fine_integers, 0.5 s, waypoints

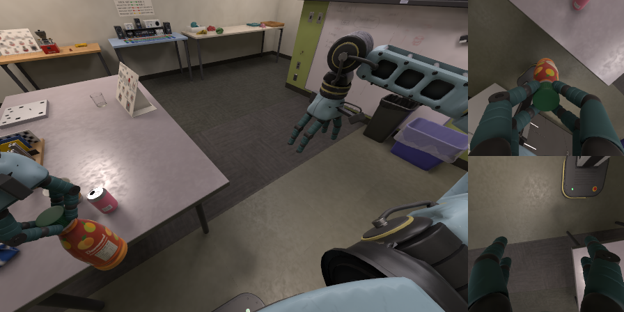R 373 -413 1115, 0 0 -100, 0 100 0, 112, tips 19 -66 131, 19 66 131, -19 66 131, -19 -66 131. L 375 188 1147, -1 0 -100, 74 -67 -1, 16, tips 18 16 130, 19 -16 130, -19 -13 130, -19 12 130. Base. Camera 127 -35 1425, 64 -31 -70, -43 -90 0
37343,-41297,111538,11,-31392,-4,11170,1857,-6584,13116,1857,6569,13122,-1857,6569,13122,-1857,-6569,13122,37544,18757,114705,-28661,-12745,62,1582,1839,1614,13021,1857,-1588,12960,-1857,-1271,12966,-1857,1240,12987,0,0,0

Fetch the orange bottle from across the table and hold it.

37340,-41400,111497,15,-31397,-8,11170,1857,-6583,13117,1857,6567,13123,-1857,6567,13123,-1857,-6567,13123,37545,18654,114884,-28646,-12739,48,44,1639,-904,11799,2257,2106,10360,-1457,1530,11366,-1457,-1560,11387,-5,543,-17
